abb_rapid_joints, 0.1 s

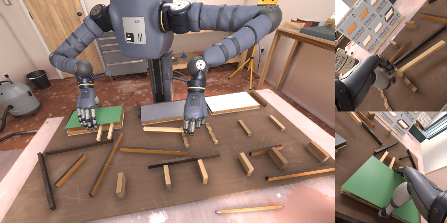R joints 52 37 -75 119 33 -70 48, 464 -43 41, 0 0 -100, 85 52 0, 96, tips 15 -20 118, 21 114 119, 4 114 120, -12 112 118, -28 107 100. L joints 66 90 -90 130 36 -55 74, 423 380 74, 1 -1 -100, -97 -24 -1, 7, tips 15 -36 124, 23 -58 125, 6 -58 125, -10 -43 56, -22 -42 51. Torso joints 634. Base. Camera 808 489 482, -70 -35 -63, -40 91 -6
T_ROB_R: MoveAbsJ [52.2,36.9,-74.9,118.5,33.1,-69.6,47.9], vmax, fine, tool0;
T_ROB_R: g_MoveTo 96.0;
T_ROB_R: Set_thumb [15.5,-20.4,118.2];
T_ROB_R: Set_index [21.1,113.9,119.3];
T_ROB_R: Set_middle [3.8,113.6,120.3];
T_ROB_R: Set_ring [-12.1,112.4,118.4];
T_ROB_R: Set_little [-27.7,107.1,100.1];
T_ROB_L: MoveAbsJ [66.1,90.0,-90.2,130.1,36.1,-55.1,74.1], vmax, fine, tool0;
T_ROB_L: g_MoveTo 6.5;
T_ROB_L: Set_thumb [15.2,-36.4,123.9];
T_ROB_L: Set_index [23.3,-58.2,124.9];
T_ROB_L: Set_middle [5.9,-57.6,125.1];
T_ROB_L: Set_ring [-10.5,-42.9,55.8];
T_ROB_L: Set_little [-21.9,-42.1,50.8];
Set_torso [634.4];
Set_base [0.0,0.0,0.0];

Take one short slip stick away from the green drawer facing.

T_ROB_R: Set_thumb [15.4,-19.0,118.7];
T_ROB_R: Set_index [21.0,111.5,120.0];
T_ROB_R: Set_middle [3.7,113.5,120.4];
T_ROB_R: Set_ring [-12.2,111.6,118.7];
T_ROB_R: Set_little [-28.1,107.6,100.1];
T_ROB_L: MoveAbsJ [63.3,98.1,-92.1,133.9,32.0,-54.3,81.0], vmax, fine, tool0;
T_ROB_L: g_MoveTo 0.0;
T_ROB_L: Set_thumb [16.3,-56.4,115.9];
T_ROB_L: Set_index [21.6,-48.1,120.9];
T_ROB_L: Set_middle [5.4,-46.6,120.0];
T_ROB_L: Set_ring [-10.7,-43.2,55.6];
T_ROB_L: Set_little [-21.3,-41.2,50.8];
Set_base [0.3,0.0,0.0];
